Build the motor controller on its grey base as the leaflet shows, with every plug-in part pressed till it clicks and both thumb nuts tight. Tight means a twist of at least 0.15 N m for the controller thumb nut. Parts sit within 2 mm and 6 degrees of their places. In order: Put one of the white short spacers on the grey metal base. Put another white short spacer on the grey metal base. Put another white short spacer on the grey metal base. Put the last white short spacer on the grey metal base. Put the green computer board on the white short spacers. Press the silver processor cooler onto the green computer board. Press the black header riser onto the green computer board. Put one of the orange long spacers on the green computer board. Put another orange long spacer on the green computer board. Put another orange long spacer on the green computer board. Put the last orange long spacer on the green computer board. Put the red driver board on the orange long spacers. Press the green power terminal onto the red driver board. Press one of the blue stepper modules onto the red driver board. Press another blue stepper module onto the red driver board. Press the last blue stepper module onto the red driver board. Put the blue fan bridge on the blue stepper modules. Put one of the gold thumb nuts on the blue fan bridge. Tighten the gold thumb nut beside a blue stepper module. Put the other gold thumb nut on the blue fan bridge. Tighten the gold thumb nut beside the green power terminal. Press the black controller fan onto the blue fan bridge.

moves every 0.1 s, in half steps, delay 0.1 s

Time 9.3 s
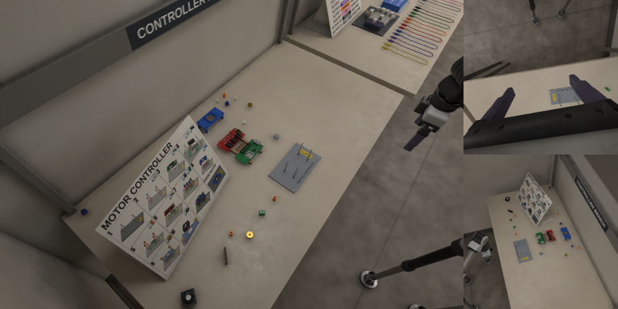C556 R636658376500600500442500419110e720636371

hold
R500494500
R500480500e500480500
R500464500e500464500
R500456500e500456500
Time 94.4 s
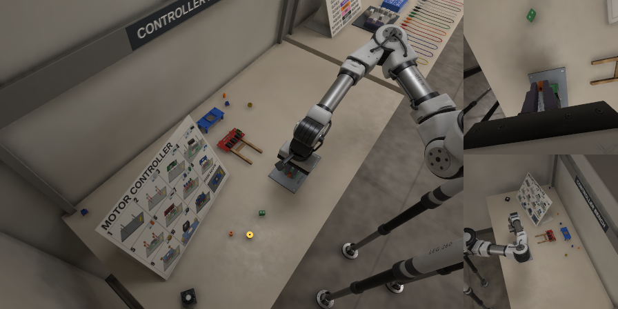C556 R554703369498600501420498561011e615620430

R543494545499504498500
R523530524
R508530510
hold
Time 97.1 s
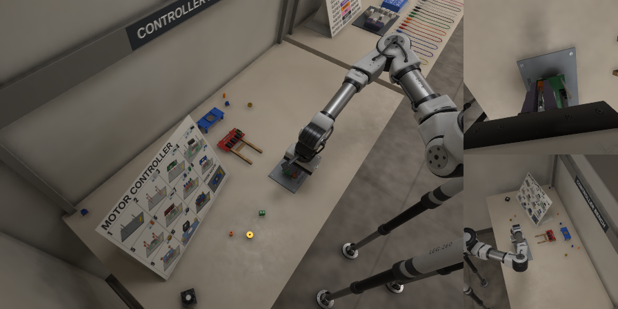C556 R562722378499600500422499563011e625629434

hold
hold
hold
hold
R500474500
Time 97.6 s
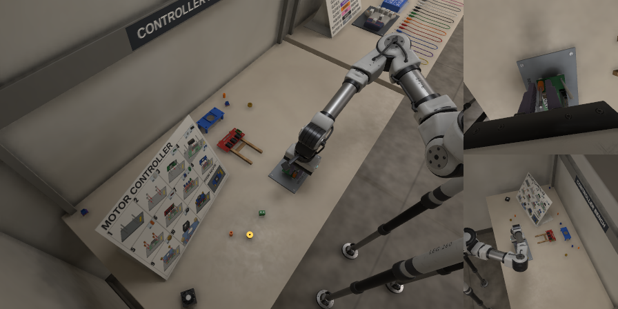C556 R562722378499600500422499563019e625629434

R500444500500500500509
R500418500
R495406496
R473420476
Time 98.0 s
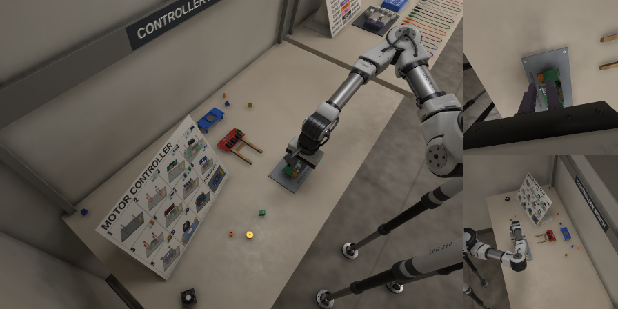C556 R562709378499600500422499563021e628622434

R447446454500498500500
R429480439
R423506431500498500500
R422516429499498498500
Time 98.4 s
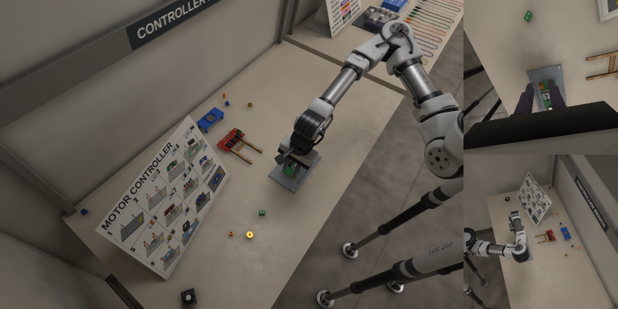C556 R550700367499600501422499562028e617617429

R420516430500498500500
R420516430
R421516427501498502500
R421516427498496501500
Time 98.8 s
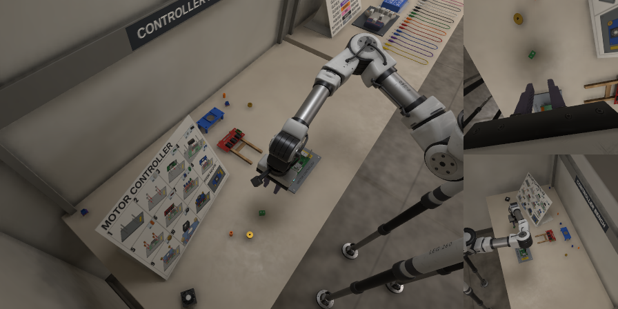C556 R536703353499600501421499561028e594621419

R420518430
R420518430
R420520430501498502500
R424530432
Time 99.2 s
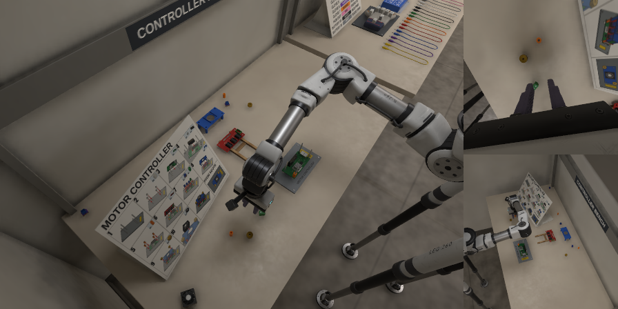C556 R516707334500600500420500560028e576626405

R432542439499498503500
R453548460499498503500
R476546481
R490528494
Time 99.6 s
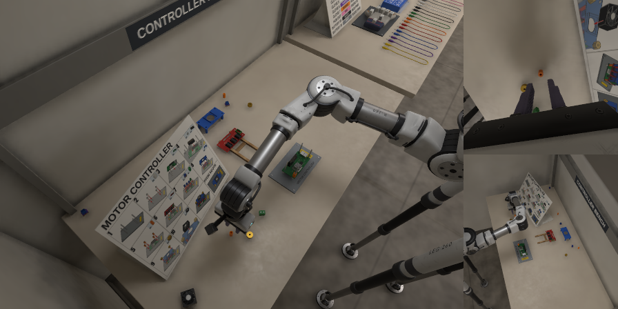C556 R504716323499600500419499558028e564634390

R497510499
hold
hold
hold
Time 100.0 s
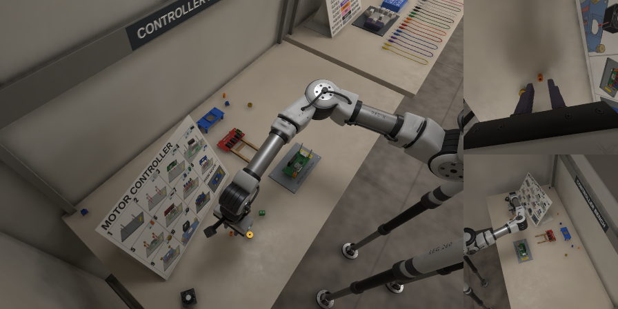C556 R504718323499600500419499558028e563636388

R500520500500498500500
R500540500
R500544500
R500532500
